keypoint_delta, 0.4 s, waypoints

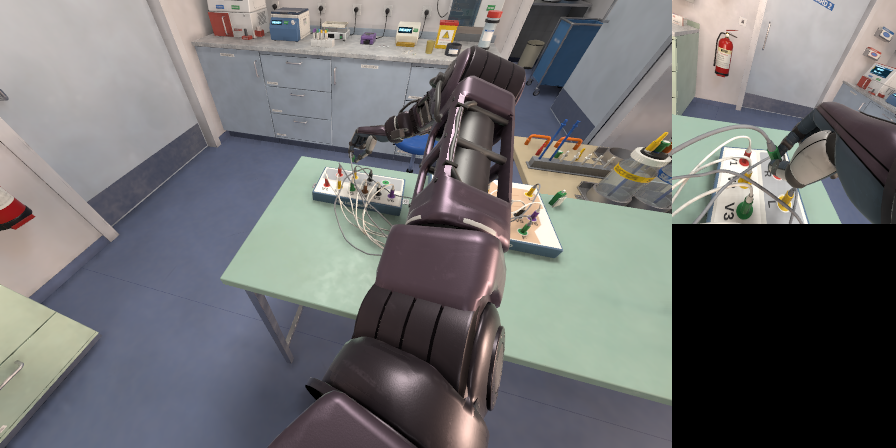R 50 385 604, -45 88 -12, -69 -27 67, 0, tips 13 30 104, 13 48 104, 5 38 52, -9 36 47, -18 35 43. Base. Head -56 48. Camera 1374, 0 74 67, 100 0 0

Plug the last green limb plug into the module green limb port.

R593518513446466499464474502t503519492i504481491m500500501r500500500l501500501 B500500500
